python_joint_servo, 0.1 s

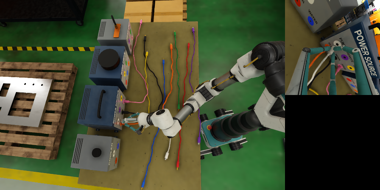R joints 23 6 -27 101 -22 -81 105, 710 -197 124, 74 -26 -62, -1 -92 38, 13, tips 0 -13 198, 8 5 197, -12 9 199. Torso joints 409. Base. Camera 541 16 1089, 2 -34 -94, -96 27 -12
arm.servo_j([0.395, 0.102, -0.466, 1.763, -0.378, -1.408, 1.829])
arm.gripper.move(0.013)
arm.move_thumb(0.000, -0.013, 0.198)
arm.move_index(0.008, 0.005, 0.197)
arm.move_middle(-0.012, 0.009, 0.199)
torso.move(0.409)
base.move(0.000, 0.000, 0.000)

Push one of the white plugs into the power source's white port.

arm.servo_j([0.400, 0.104, -0.463, 1.755, -0.374, -1.403, 1.829])
arm.gripper.move(0.000)
arm.move_thumb(0.000, -0.006, 0.196)
arm.move_index(0.001, 0.001, 0.194)
arm.move_middle(-0.001, 0.000, 0.194)
